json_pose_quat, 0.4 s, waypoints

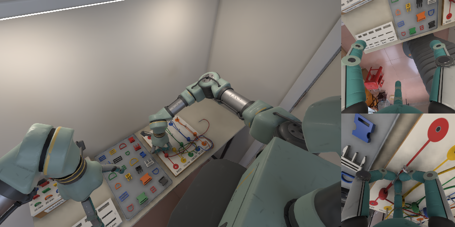R 481 -165 775, 0 0 -100, -11 -99 0, 11, tips 0 -15 132, 10 6 132, -12 7 132. L 405 172 1070, 0 0 -100, 0 -100 0, 142, tips 0 82 147, 71 -41 147, -71 -41 147. Base. Camera 159 149 1537, 43 -54 -73, -78 -62 -1
{"right": {"position": [0.481, -0.165, 0.775], "rotation": [0.001, 0.999, -0.053, 0.002], "gripper": 0.011, "thumb": [0.000, -0.015, 0.132], "index": [0.010, 0.006, 0.132], "middle": [-0.012, 0.007, 0.132]}, "left": {"position": [0.405, 0.172, 1.070], "rotation": [0.000, -1.000, 0.000, 0.001], "gripper": 0.142, "thumb": [0.000, 0.082, 0.147], "index": [0.071, -0.041, 0.147], "middle": [-0.071, -0.041, 0.147]}, "base": [0.000, 0.000, 0.000]}

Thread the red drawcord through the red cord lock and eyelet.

{"right": {"position": [0.478, -0.165, 0.789], "rotation": [0.001, 0.998, -0.055, 0.001], "gripper": 0.018, "thumb": [0.000, -0.016, 0.132], "index": [0.016, 0.009, 0.133], "middle": [-0.013, 0.008, 0.132]}, "left": {"rotation": [0.001, -1.000, 0.000, 0.002]}}
